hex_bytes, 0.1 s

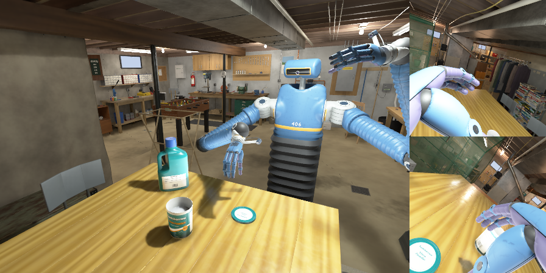R 131 452 854, -7 92 -38, -43 -37 -83, 116, tips 15 -27 139, 23 111 142, 6 111 142, -11 112 137. L 442 -4 758, -86 38 35, 47 28 84, 116, tips 15 27 139, 23 -111 142, 6 -111 142, -11 -112 137. Camera 1589, -1 30 95, 100 3 0

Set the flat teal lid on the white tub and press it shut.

8818428D381D7C879F0008008008008008008008008008008008008007FD7FF7FC800800800000800800800800800800800800800800800800
